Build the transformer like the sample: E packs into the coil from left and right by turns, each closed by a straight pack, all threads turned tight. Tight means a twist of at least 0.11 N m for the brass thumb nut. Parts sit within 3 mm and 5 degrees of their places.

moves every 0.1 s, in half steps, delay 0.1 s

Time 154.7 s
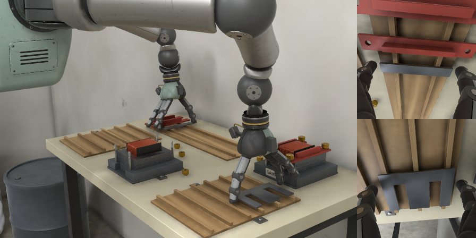C516 R541613494503600498583499555126t500426645i523603629m500572647r477602629e523506433 L495613642508599485583502556126t500574645i523398630m500428647r477399631e423507638

hold
hold
hold
hold
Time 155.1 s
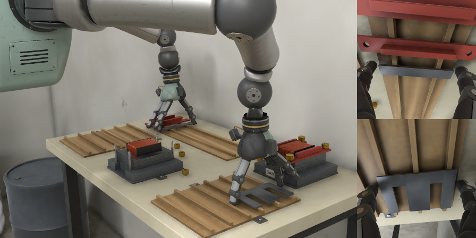C516 R541613494503600498583499555126t500427645i523603629m500572647r477602629e522507433 L495613642508599485583502556126t500573645i523398630m500429647r477399631e423507638

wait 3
Rt500503500m500497500 Lt500495500i500499499m500503500r500498498
Rt500506500m500493500 Lt500492500m500507500
Rt500509500m500490500 Lt500489500m500510500
Rt500507501m500496502 Lt500496500m500504500
Rt500512504i500497503m500478505r500497503 L496496500t500496502i500499499m500510503r500498498
Rt500526505i500494505m500454502r500495504 Lt500481505i500502501m500535504r500501500
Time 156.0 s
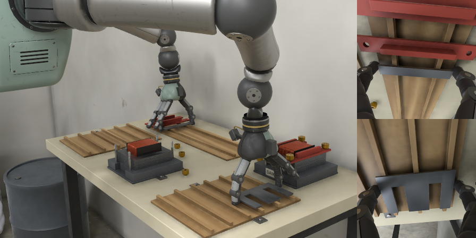C516 R541613494503600498583499555116t500433646i523602630m500566648r477602630e522507433 L495613642508599485583502556116t500568645i523399631m500434646r477400632e423507638

Rt500537504i500494505m500438496r500494505 Lt500465504i500505504m500556498r500503503
Rt500538503i500494505m500440495r500494505 L498498499t500459502i500506505m500560494r500505504
Rt500541501i500494505m500440493r500494505 Lt500457500i500505504m500561492r500505504
Ri500494505r500493505 Li500504503r500505504
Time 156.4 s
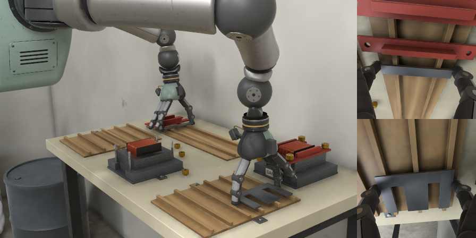C516 R541613494503600498583499555113t500433647i523595635m500563648r477595635e523506433 L495613642508599485583501556113t500567646i523407637m500436647r477406636e423506638

Ri500494504r500493504 Lr500505503
Rr500493504 Lt500459500i500503502
Ri500497502r500493504 Lr500503502
Ri500512491r500514490 Lr500505503
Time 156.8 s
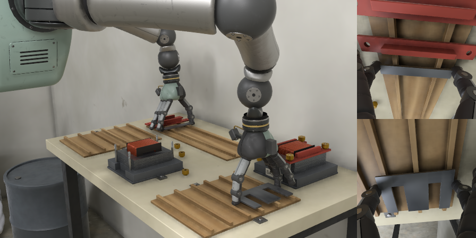C516 R541613494503600498583499555113t500433646i523589640m500564648r477586641e523506433 L495613642508599485583501556113t500567645i523411640m500436647r477411640e423506638

Rr500516488
Lt500459501i500502501
Ri500505495 Lr500503501
hold
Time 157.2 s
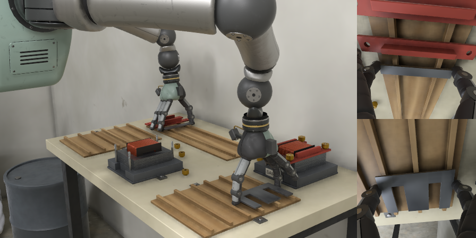C516 R541613494503600498583499555113t500433646i523601631m500564648r477602630e523506433 L495613642508599485583501556113t500567645i523413641m500436647r477416643e423506638

Ri500503497 Li500503502r500503501
Ri500505495 Li500503502r500504502
hold
Li500501500r500504502
hold
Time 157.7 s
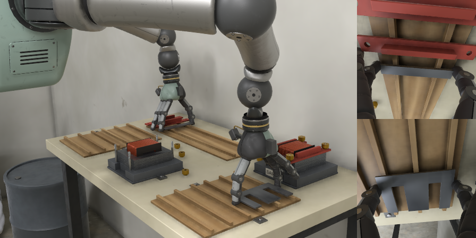C516 R541613494503600498583499555113t500434646i523600631m500564648r477602629e523506433 L495613642508599485583502556113t500567645i523415642m500437647r477421645e423506638

hold
Li500504502
hold
Li500488492r500487493
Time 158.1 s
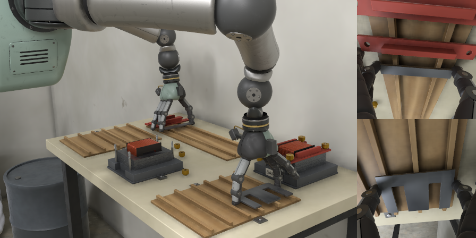C516 R541613494503600498583499555113t500434646i523600631m500564648r477602629e523506433 L495613642508599485583501556113t500567646i523416643m500436647r477422645e423506638

Li500482487r500481489
Li500482487r500482488
Li500488490r500485489
Li500496496
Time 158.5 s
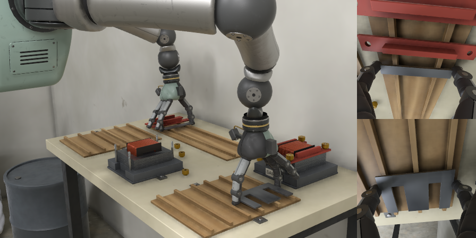C516 R541613494503600498583499555113t500434646i523600631m500564648r477602629e523506433 L495613642508599485583501556113t500567646i523397629m500436647r477403633e423506638

hold
Li500501501
hold
hold
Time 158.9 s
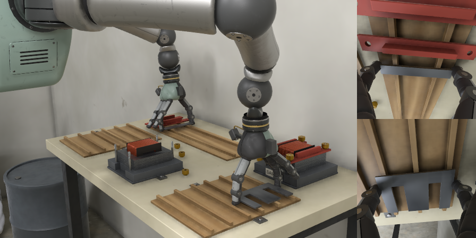C516 R541613494503600498583499555113t500434646i523600631m500564648r477602629e523506433 L495613642508599485583501556113t500567646i523400631m500436647r477398629e423506638

hold
R492480497500498500500 L498486499
R485456498500492500500 L497472498
R475438506501474498500 L494454494
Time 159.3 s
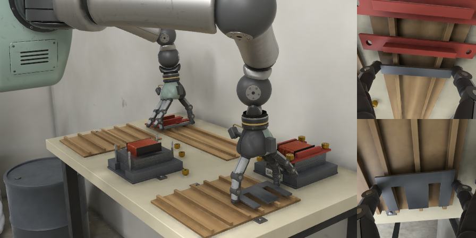C516 R540609494503600498582499557113t500433646i523600631m500564648r477602629e522505431 L495611642508599485583502556113t500567646i523398630m500436647r477398630e422505639

R463432514499454497500 L489444488
R455450523498436496500 L477444473
R451474528496422495500e511482524 L466456457
R450490530496418495500 L459474446
